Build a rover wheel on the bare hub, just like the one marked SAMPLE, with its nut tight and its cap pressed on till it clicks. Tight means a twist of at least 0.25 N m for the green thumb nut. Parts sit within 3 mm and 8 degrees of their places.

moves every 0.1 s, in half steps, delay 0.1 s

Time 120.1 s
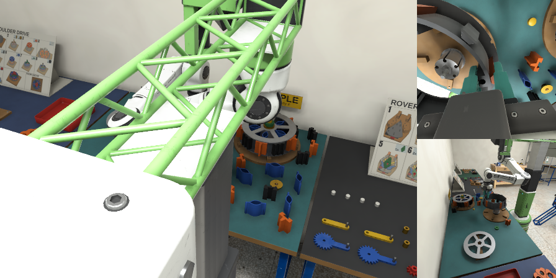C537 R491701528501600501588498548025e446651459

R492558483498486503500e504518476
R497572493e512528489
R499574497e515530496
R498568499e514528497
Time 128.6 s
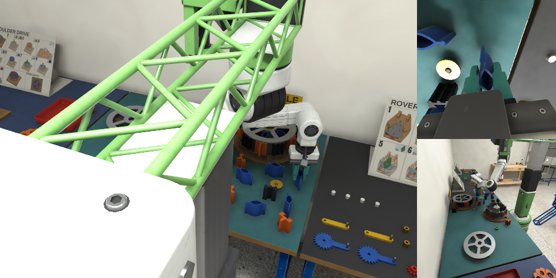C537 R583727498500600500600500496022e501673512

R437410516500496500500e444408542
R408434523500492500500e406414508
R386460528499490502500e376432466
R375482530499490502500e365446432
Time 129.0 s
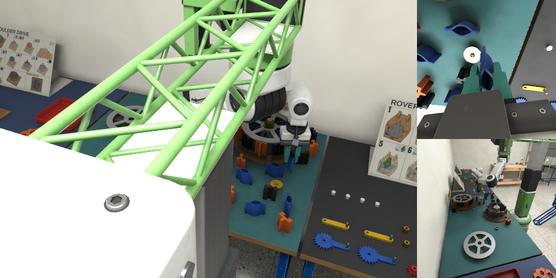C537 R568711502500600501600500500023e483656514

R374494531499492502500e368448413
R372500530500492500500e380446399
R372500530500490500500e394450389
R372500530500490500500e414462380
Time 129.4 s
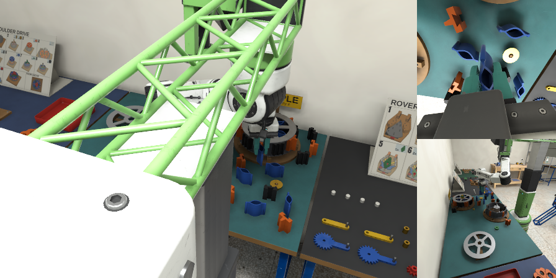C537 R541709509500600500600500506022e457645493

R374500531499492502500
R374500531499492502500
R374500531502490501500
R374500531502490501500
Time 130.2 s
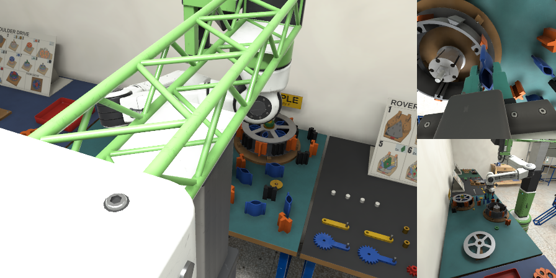C537 R487709523500600500598500519022e440631457

R398508524500492500500
R426514518500494500500
R455518511
R479514506501498503500
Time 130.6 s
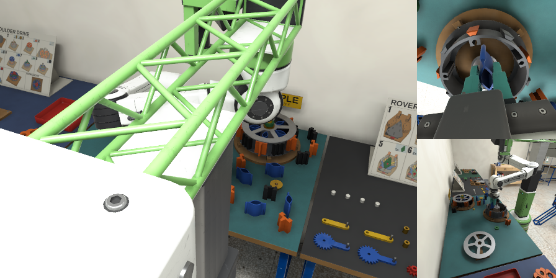C537 R468712527501600500597499524022e439632453

hold
hold
hold
hold
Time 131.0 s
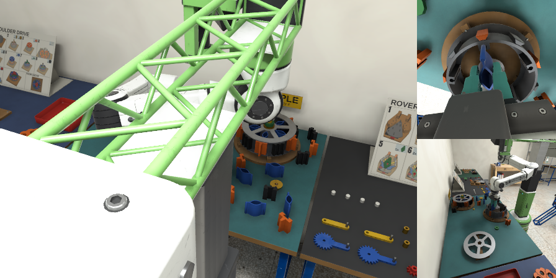C537 R467713528499600500597500525022e439632453

R501500498499500497500
R501504498
R501508498
hold
hold
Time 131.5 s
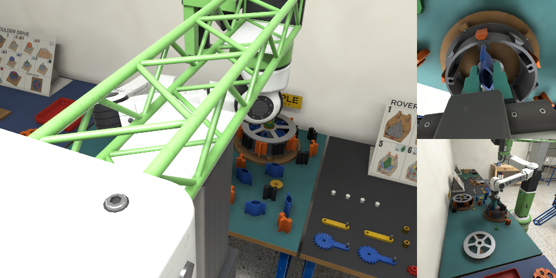C537 R467714528501600500597499525022e440633453

hold
R500508500
R500520500
R500532500
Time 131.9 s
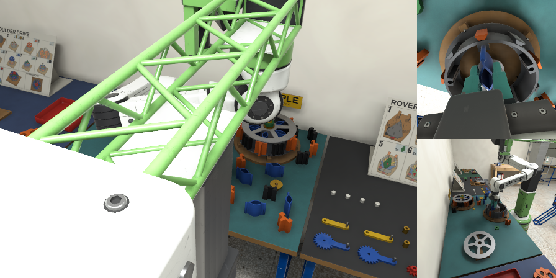C537 R467716528501600500597499525022e440634453

R500540500
R500542500
R500540500
R500530500e503510507
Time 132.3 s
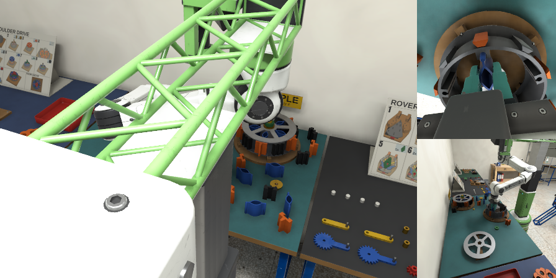C537 R467725528501600500597499525022e441639454

R500520500e501504506
Re501502503
R500502500
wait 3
R500500500500500500510
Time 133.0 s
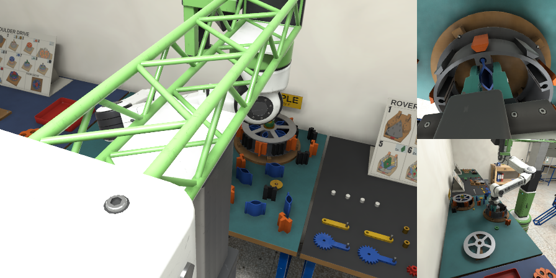C537 R467727528501600500597499525022e441640454

hold
hold
hold
hold
hold
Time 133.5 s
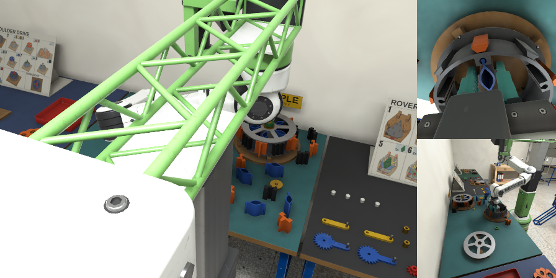C537 R467727528501600500597499525032e441640454

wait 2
R500484500
R500468500
R502460501
R506464506500498500500
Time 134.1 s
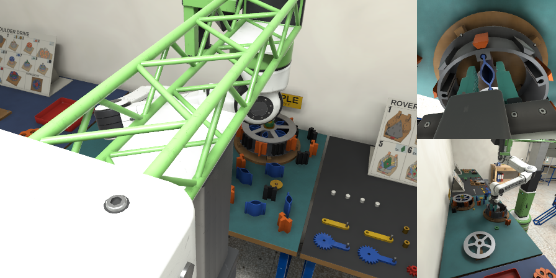C537 R467722528501600500597499524032e441637454

R518476519500492500500
R537490539500486500527
R557500562500478500500e515514575
R574500580500472500500e524516598
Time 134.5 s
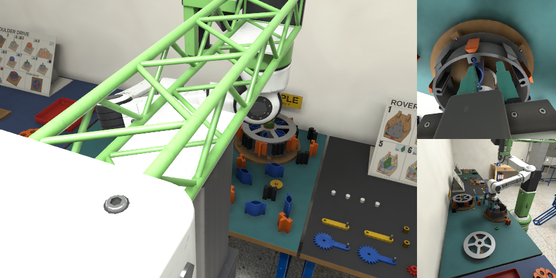C537 R474719535500600500594500534032e442638463

R585500590500468500500e535520610
R587500593500466500500e544524611
R587500596500466500500e551518611
R588500595502466501500e560516609
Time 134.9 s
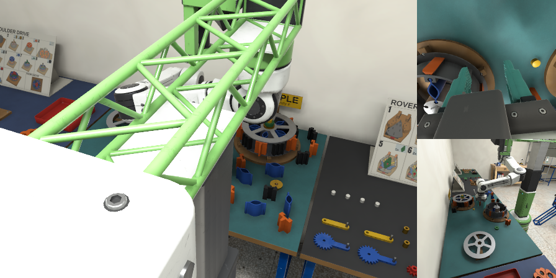C537 R490719553501600500585500553059e448641480

R588498595502466501500e567512605
R588498595502464501500e575510600
R587500596500464500500e583508596
R586500595502466501500e589504590
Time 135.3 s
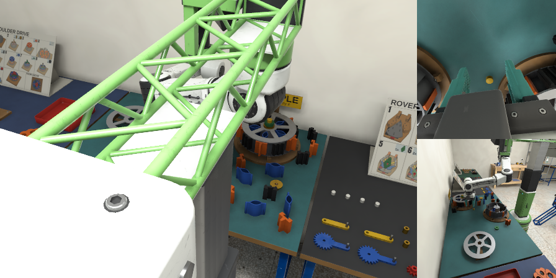C537 R511719575500600499566501575059e467644508

R586500595503466499500e597500586
R587502593503466499500
R581516587502468501500
R569530577502474501500
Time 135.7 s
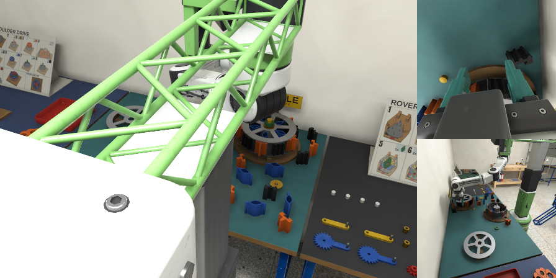C537 R529721594500600499545501589059e490644524

R549534556503482499500
R529528536503488499500
R511516517
R501504506502498501500
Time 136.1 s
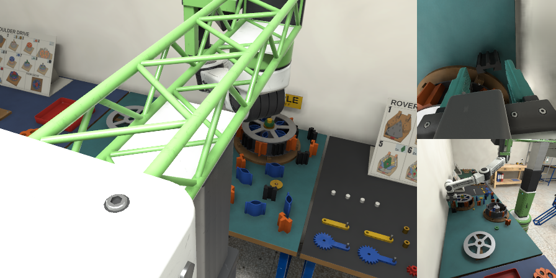C537 R537727603500600499536501593059e505647530

R497498501
hold
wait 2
R498500499
R497500501
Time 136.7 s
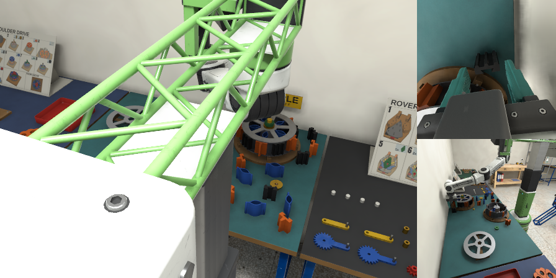C537 R537726603500600500536500593059e505646530

hold
hold
hold
R501508498
R501518498
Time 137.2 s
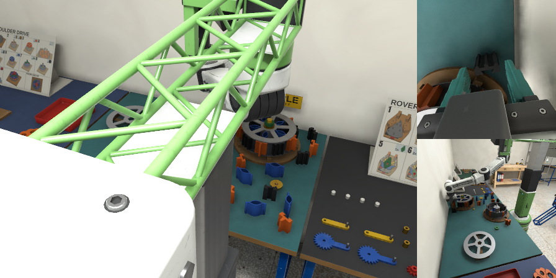C537 R537727603500600500536500593059e505647530

R501534498
R500544500
R501540498
R501526498500500500474
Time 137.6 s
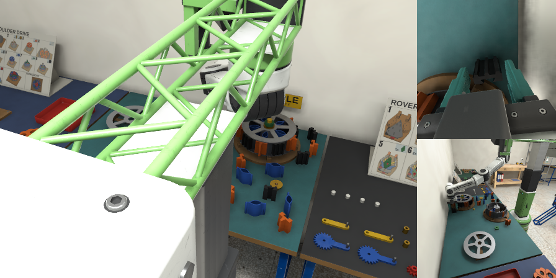C537 R537735603500600500536501593059e509651529

R500512500
hold
R500502500
R500500500
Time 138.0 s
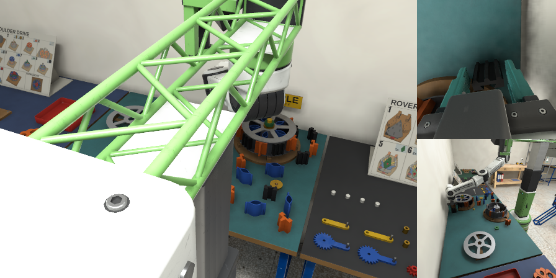C537 R537737603500600500536500593054e510651529

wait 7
R501502498
hold
R501500498500500500500
hold
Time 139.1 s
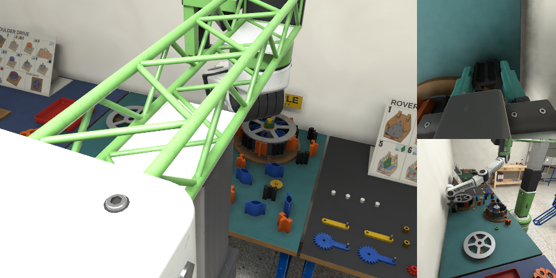C537 R537737603500600500536500593045e510651529

R499498497
R496486495
R490468493e466482497
R474438481500504500500e431472488
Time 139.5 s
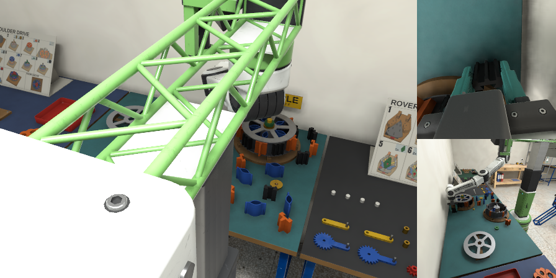C537 R537735602500600500536500593045e506650529

R454416465500506500500e400464474
R429406444498506499500e377462457
R414408431498508499500e373462442
R405428423498510499500e381470430
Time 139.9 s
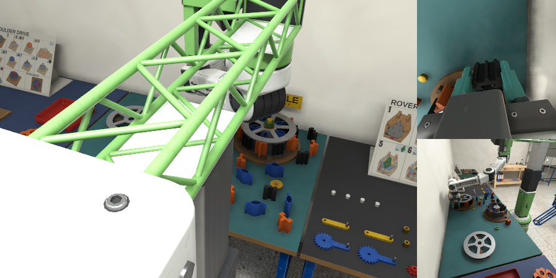C537 R525718593500600501540499592045e482642521

R402450420498510499500e395478423
R402476420497510501500e410490419
R402490420499510502500e419496413
R402498420500510500500e426500408
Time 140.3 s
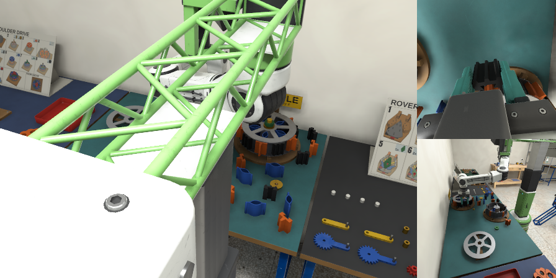C537 R505710577500600501546500589045e462640503

R399498421498512499500e433496405
R400500422497512501500e442494406
R403500422499510502500e450496405
R403500422500510500500e455492401
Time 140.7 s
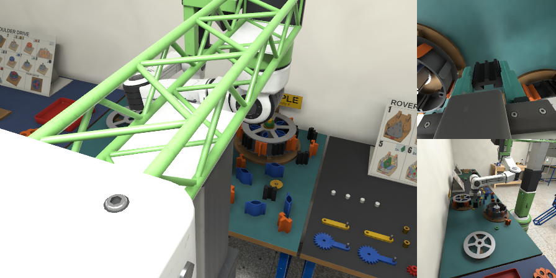C537 R484709561500600500553500585045e449639483

R402498420498510499500e463492401
R403498422498510499500e469488405
R405500423500510500500e475488407
R412504430500508500500e483492417
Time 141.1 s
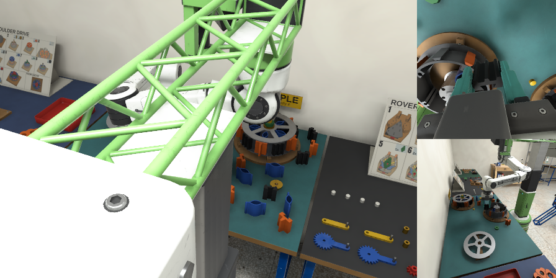C537 R463709544500600500560500580045e442637462

R424508440500508500500e490496431
R447516457499506502500
R466520472
R484514487
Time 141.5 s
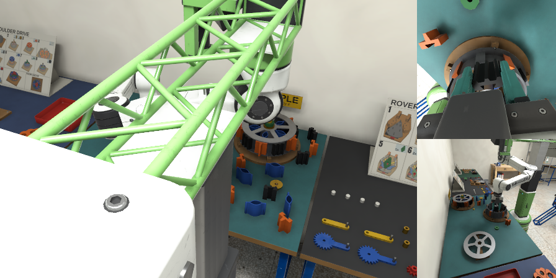C537 R449712533500600500564500577045e440637452

R496504495500500500500
hold
R502498501
hold
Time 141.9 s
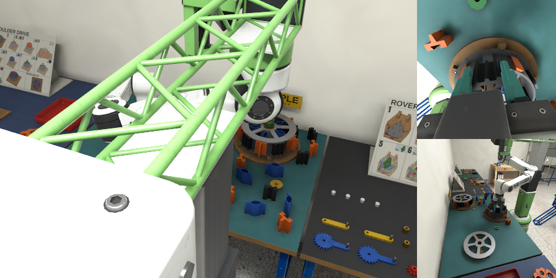C537 R448713532500600500564500577045e440637451

hold
hold
R502498501
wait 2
R500498500
hold
R500502500
R500508500501502498500
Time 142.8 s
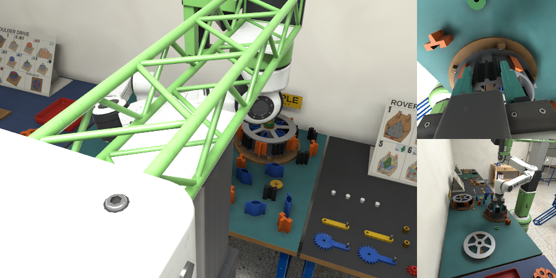C537 R448713532500600500564500577045e440637451

R500512500499502497500
R498512499
R500508500
hold
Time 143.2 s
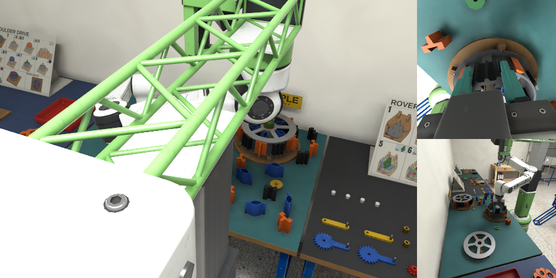C537 R448715532501600500564499577045e441639452

hold
R500510500
R500520500
R500532500
R500540500
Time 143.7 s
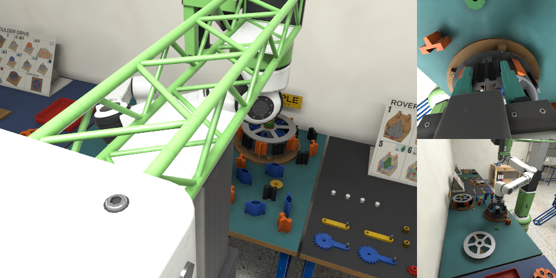C537 R448718532501600500564499577045e442641452

R500542500
R500538500
R500530500e504510505
R500520500
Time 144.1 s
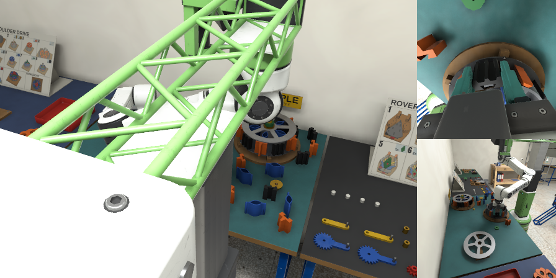C537 R448727532501600500564499577045e443646453

R500508500
hold
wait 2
R500500500502500501510
R500500500502500501509
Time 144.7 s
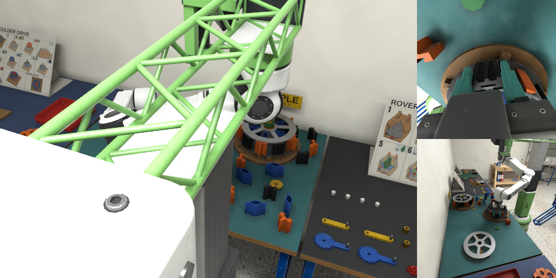C537 R448728532501600500564500577045e443646453

hold
hold
hold
hold
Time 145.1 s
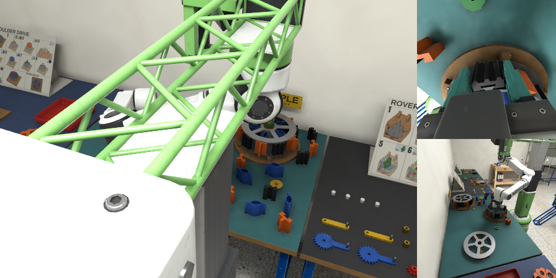C537 R448729532501600500564499577054e443646453

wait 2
R500484500
R500468500
R498456499
R497456498
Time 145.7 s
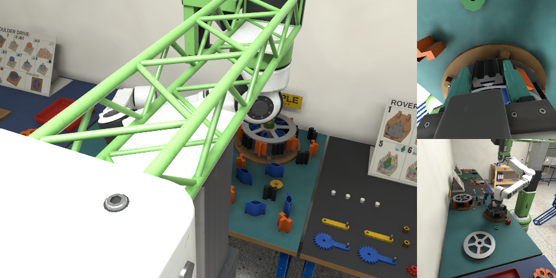C537 R448724532501600500564499577054e442643452

R487468491
R471486483498498499505
R445498471500496500500
R423506461500496500500e498494467
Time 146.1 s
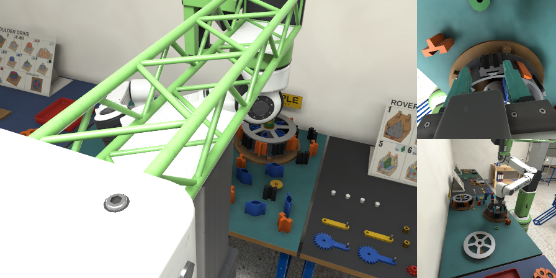C537 R444719530501600500563499577054e441641448

R413518454499496502500e499498468
R419532456499496502500e503508473
R440534467e505516484
R461526479e504514493
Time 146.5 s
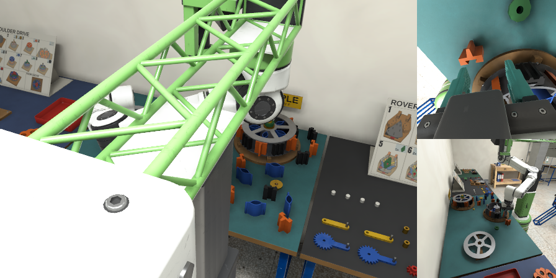C537 R426724521500600500561500579059e442642443

R482514491e502506497
Re500500500
hold
hold
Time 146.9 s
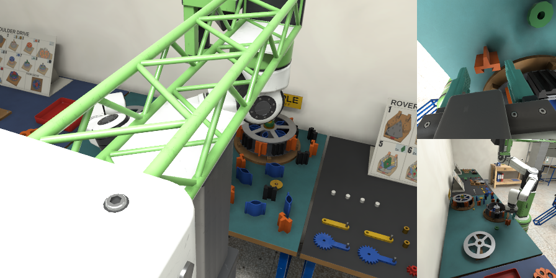C537 R423726519500600500561500579059e442643443

R500508500
R499520502
R502536501
R502544501
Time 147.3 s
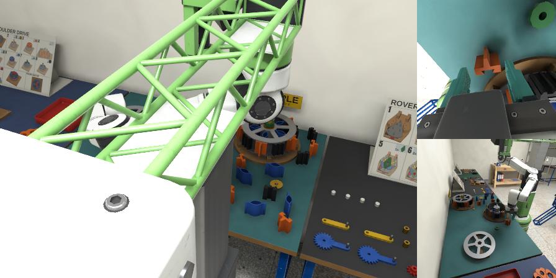C537 R423729519500600500561500579059e443645444

R500538500
R498526499502500501474
R498514499
R501506498
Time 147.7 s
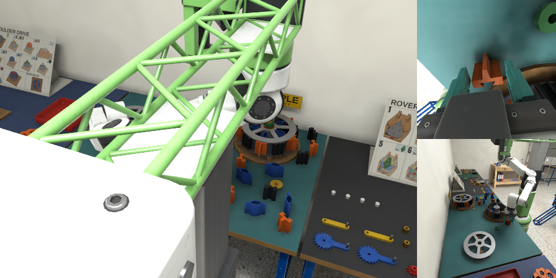C537 R423736519500600500561500579059e444649445

hold
hold
hold
hold
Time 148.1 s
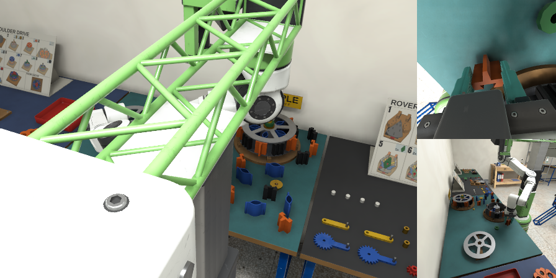C537 R423737519500600500561500579045e444649445

hold
R500484500
R500466500
R502440501e487462491
R509420504498504499500e484450492
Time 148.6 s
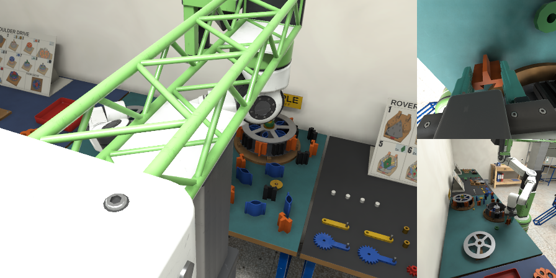C537 R423732519500600500561500579045e443645443

R526408515498512499500e484448499
R549410528500522500500e487452506
R573428541500534500500e489460524
R593450552501544498500
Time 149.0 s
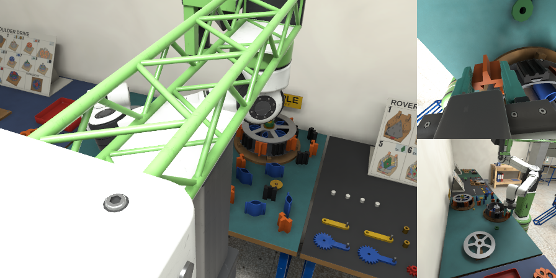C537 R430714523499600500570500571045e440635444

R603476558501550498500
R606492558500550500500
R599504553500546500500e505500565
R584508546500540500500
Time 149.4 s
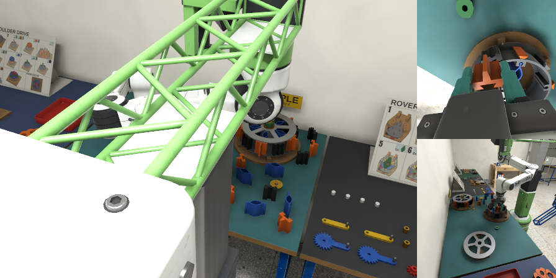C537 R449709534500600501589500546045e440634453

R560514533501528498500
R537520520501518498500
R516514508
R505504503500502500500
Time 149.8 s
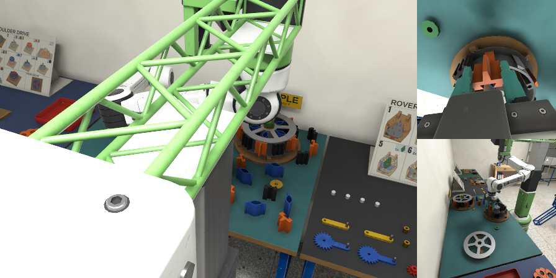C537 R463713541501600501597499525045e442636463

hold
hold
R500504500
R500508500
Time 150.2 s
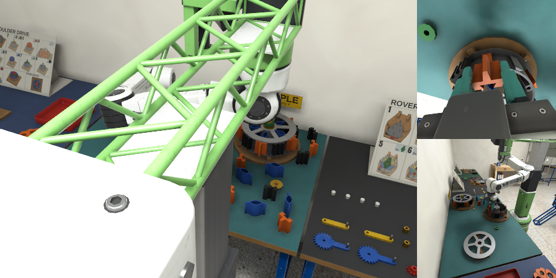C537 R463713542501600501597499525045e442636463

R500512500
R500510500
R500506500
hold
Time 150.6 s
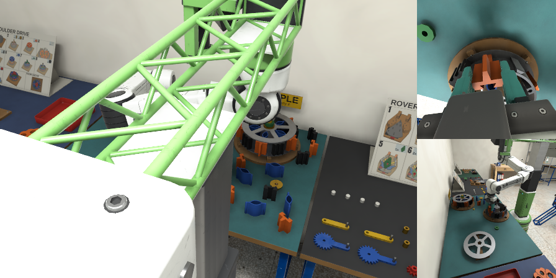C537 R463715542501600501597499525045e442638463

hold
R500508500
R500520500
R500532500
R500540500
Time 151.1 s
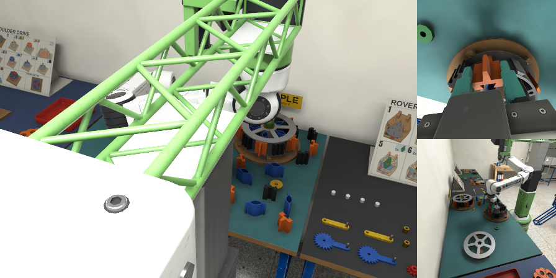C537 R463717542501600501597499525045e442639464

R500542500
R500540500e507516504
R500530500
R500520500
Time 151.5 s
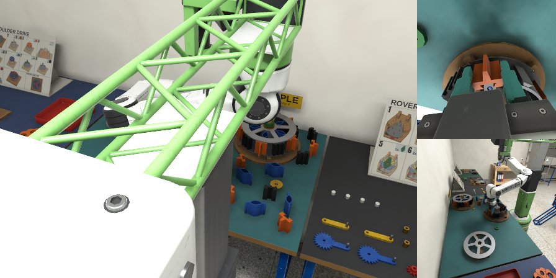C537 R463727541501600501597499525045e444644465

hold
R500502500
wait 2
R500500500
R500500500500502500510
R500500500500502500509
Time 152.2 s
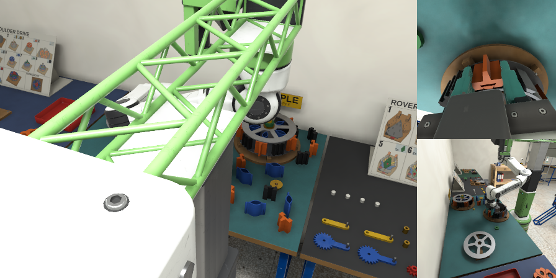C537 R463728542500600501597500524045e444644465

hold
hold
R500498500
hold
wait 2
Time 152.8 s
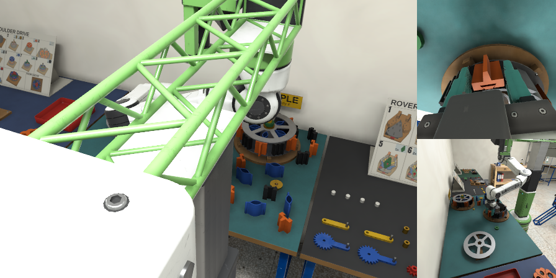C537 R463728542500600501597500524054e444644465

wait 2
R500484500
R500466500
R501452498
R508452498
